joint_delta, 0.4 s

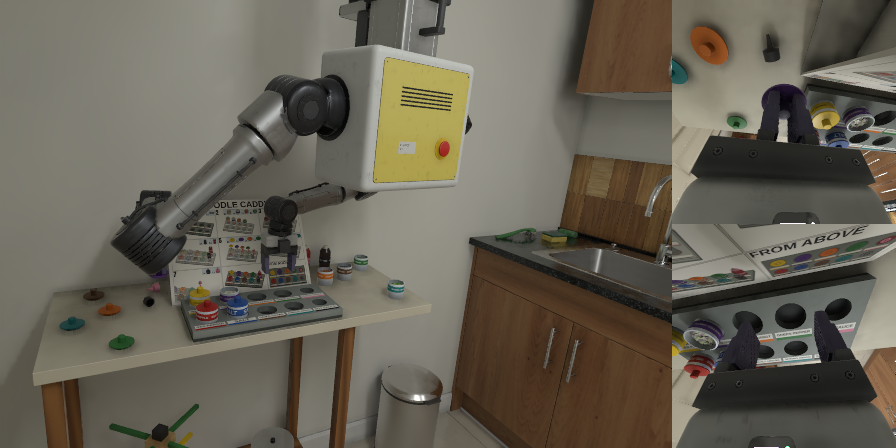R joints 56 5 -101 96 54 -82 107, 330 82 99, 0 0 -100, -17 -99 0, 68. L joints 8 45 -19 102 46 -93 12, 421 395 115, 1 0 -100, -17 -99 0, 14. Torso joints 547. Base. Camera -695 699 537, 76 -61 -24, -61 -79 8

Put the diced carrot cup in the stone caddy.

R513651484622483521483500 L446455456642435448625494 B500500500
